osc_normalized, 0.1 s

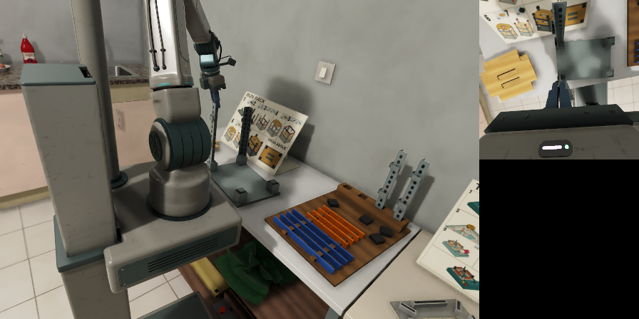R 353 364 299, 26 0 -97, 0 -100 0, 3. Base. Camera -148 -513 604, 52 71 -47, 83 -54 11

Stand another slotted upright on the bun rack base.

[-0.001, -0.001, -0.044, 0.000, 0.000, 0.000, 1.00, 0.000, 0.000, 0.000]
